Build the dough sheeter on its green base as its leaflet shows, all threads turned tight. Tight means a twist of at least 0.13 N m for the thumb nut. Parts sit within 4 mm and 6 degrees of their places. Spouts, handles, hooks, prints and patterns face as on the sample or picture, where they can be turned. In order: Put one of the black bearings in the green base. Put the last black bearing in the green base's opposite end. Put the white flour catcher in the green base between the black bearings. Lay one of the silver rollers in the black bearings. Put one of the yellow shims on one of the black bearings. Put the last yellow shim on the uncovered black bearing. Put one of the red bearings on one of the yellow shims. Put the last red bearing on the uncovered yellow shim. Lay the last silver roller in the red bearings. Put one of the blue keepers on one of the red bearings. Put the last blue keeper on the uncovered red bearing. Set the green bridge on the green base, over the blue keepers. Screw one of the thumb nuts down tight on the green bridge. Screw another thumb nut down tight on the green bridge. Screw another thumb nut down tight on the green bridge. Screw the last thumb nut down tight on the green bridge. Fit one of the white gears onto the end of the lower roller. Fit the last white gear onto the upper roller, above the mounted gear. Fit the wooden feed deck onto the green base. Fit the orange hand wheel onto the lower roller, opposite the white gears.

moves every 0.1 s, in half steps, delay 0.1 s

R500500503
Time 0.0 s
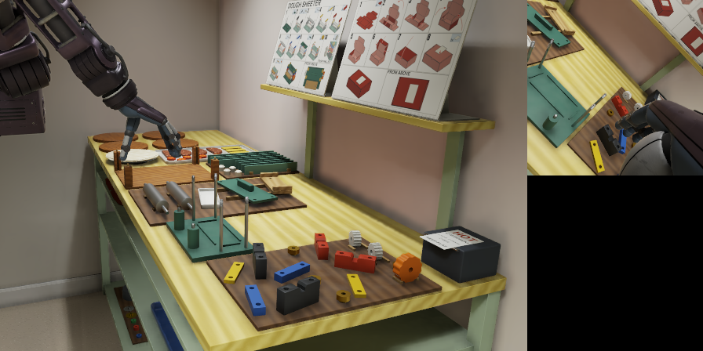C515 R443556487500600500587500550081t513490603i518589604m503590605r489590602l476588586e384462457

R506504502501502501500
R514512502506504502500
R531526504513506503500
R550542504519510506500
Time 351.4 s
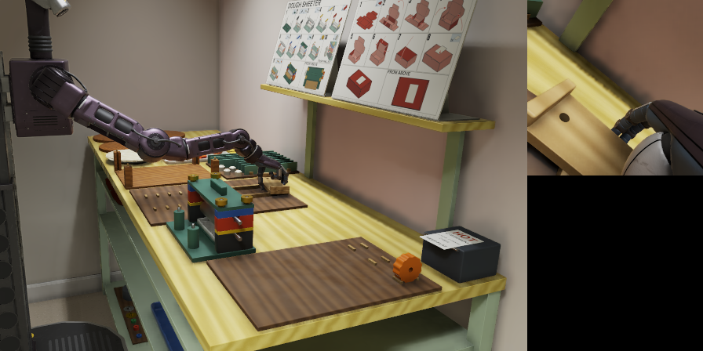C515 R507616645516599504596484524056t512505604i520573606m506573605r492534553l482533548e418578608

R497464497r500500498l500500498
R489440482500500497500r500500498l500500498
R476424463501498496500
R465418445501498496500m500488498r500500498l500501498
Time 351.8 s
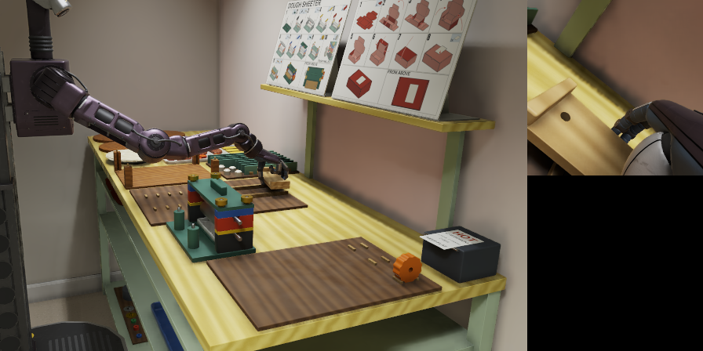C515 R507610644516599504596483524055t512505604i520573605m505573605r492534551l482533546e418578605

R461416436501496496500e492506421
R460416430501496496500
R459416429502496494500r500501498l500501499e492488413
R459418429502496494500e492470400
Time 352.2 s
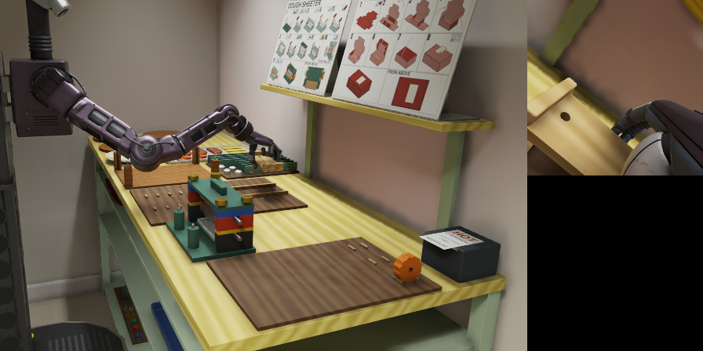C515 R500593631520598505594480526055t512505604i520573605m505573605r492534549l482534544e416580589

R457420428501498496500e492448389
R454428422501498496500e480440381
R451440414504496496500t502521498r500501499l500500499e463450385
R447462406504494496500e445464390
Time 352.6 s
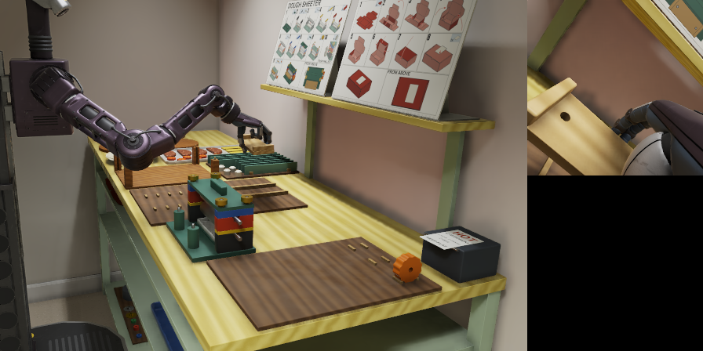C515 R492577615524597507593475528055t512505604i520573605m506573605r492535547l482535543e414571567

R447478403504496493500
R448488408504496493500
R449494415502496494500e417464413
R451496419502494494500e421496441
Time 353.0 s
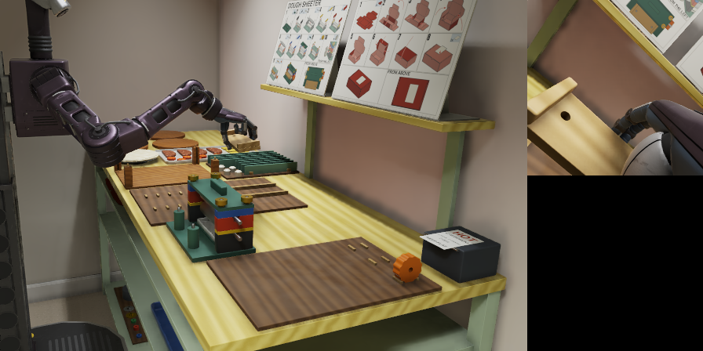C515 R481571595529595510590470530055t513505604i520573605m506573605r492535547l482535542e400564544

R452496415502496494500e424530465
R450498408502496494500e422548479
R448500401501496493500e424554489
R444500397501496493500
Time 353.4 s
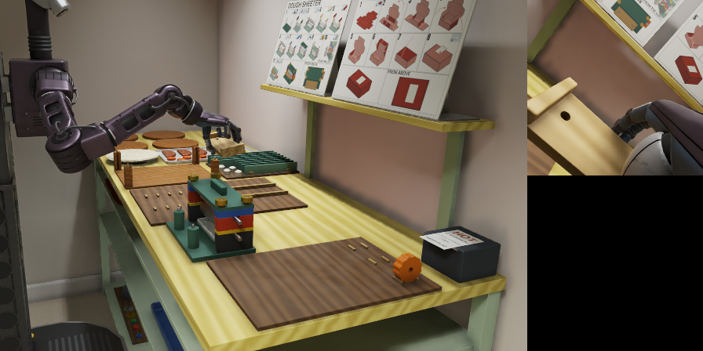C515 R471571577533594514588465533055t513505604i520573605m506573605r492535547l482535542e384568535

R442502396501498493500
R443502399501498493500e436532500
R444502400502496494500e439510491
R446506401502496494500e438496485
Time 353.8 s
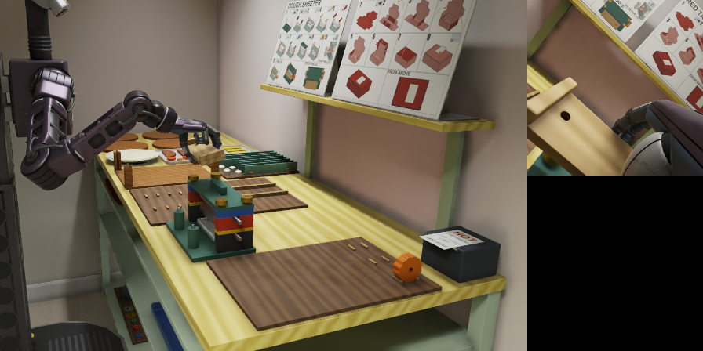C515 R459571556538591516584459535055t513505604i520573605m506573605r492535547l482535542e369577535

R448516401502496494500e443500492
R455540418502498494500e447504496
R471574451501498496500e458520508
R486600477e472534520
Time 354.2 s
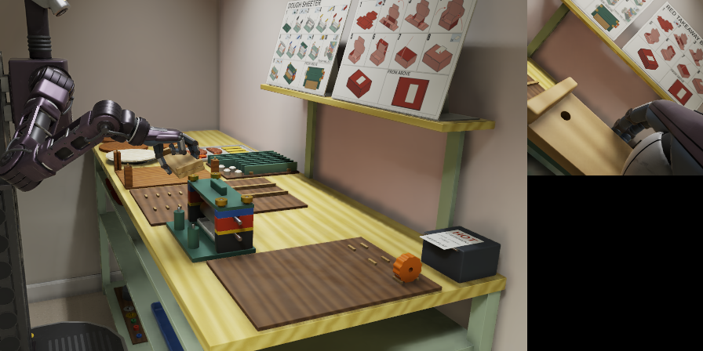C515 R449574536542589519581454536055t513505604i520573605m506573605r492535547l482535542e357578533

R497608495
R500596500
R500568503t500521498i499489500r499501500
R500540503
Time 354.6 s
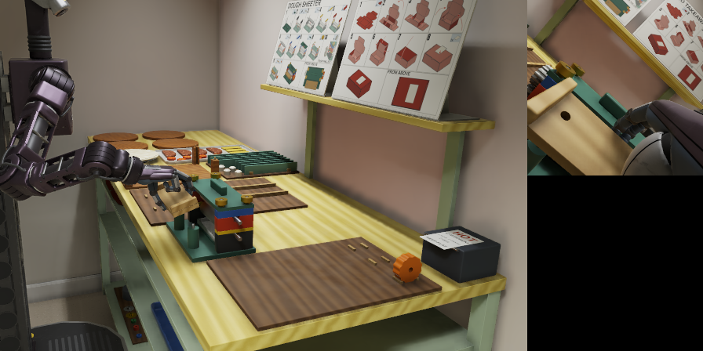C515 R447596533542589519581453537055t513505604i520573605m506573605r492535547l482535542e352585538

R500516503
R500502503
hold
hold
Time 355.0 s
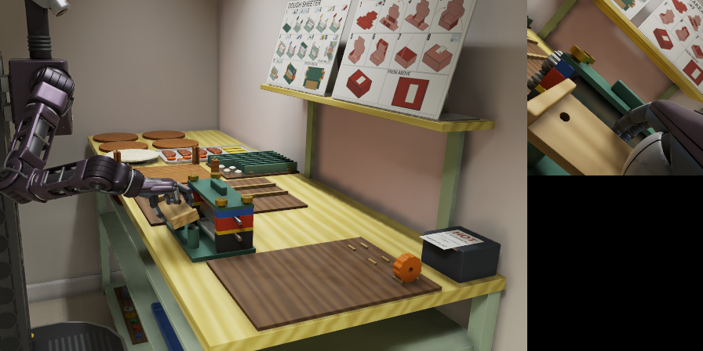C515 R447601533542589519581454537055t512505604i520573606m506573605r491536547l482535542e352587540

R500498503
R504498504
R507500507
R509500508500502500500
R510500506501502499500
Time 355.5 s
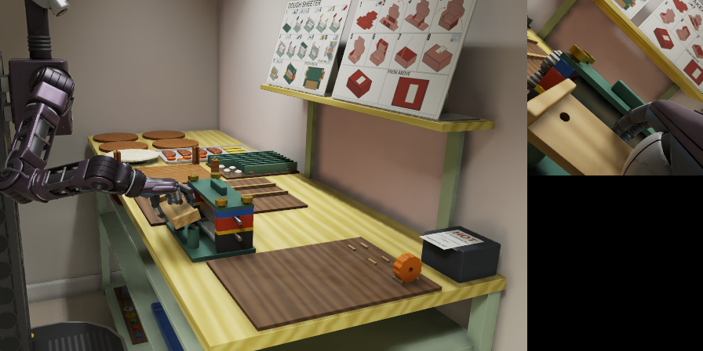C515 R448601533542589519581454537055t512505604i520573606m506573605r491536547l482535542e353587540

R510500506
R510502506
R512502508
R509502508501500499500
